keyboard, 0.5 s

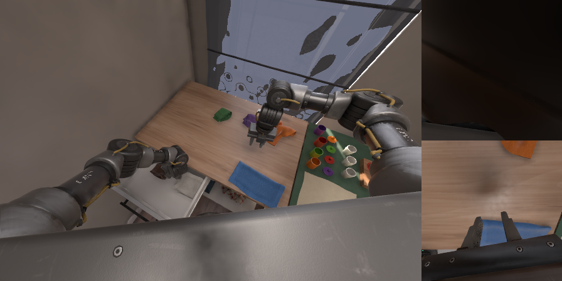R 220 625 382, 0 100 0, 96 0 -27, 37. L -256 855 331, -48 84 26, 74 54 -40, 10. Base. Head -6 57. Camera 1467, 0 84 54, 100 0 0

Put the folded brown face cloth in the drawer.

L> r2 z17
